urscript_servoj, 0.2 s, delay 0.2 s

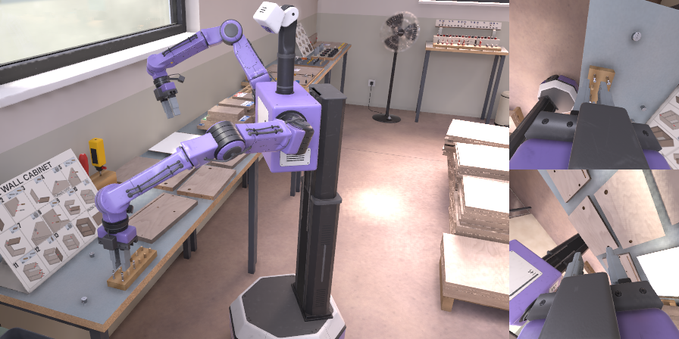R joints 158 21 0 95 29 -95 -12, 454 -272 1083, -27 37 -89, 52 -72 -45, 44. L joints 109 34 21 49 124 76 -148, 619 462 880, 0 0 -100, 88 -47 0, 19. Torso joints 741. Base. Camera 434 1553 1663, -16 -89 -42, -99 17 1
servoj([2.7561, 0.3668, 0.0045, 1.6639, 0.5138, -1.6650, -0.2137]) # right
rq_move(135) # right
servoj([1.9042, 0.5861, 0.3704, 0.8509, 2.1693, 1.3233, -2.5914]) # left
rq_move(205) # left
set_torso([0.741])
set_base([0.000, 0.000, 0.0000])

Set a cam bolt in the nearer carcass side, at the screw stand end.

servoj([1.8533, 0.5834, 0.3887, 0.8250, 2.1777, 1.2958, -2.5867]) # left
set_base([0.000, 0.000, 0.0001])
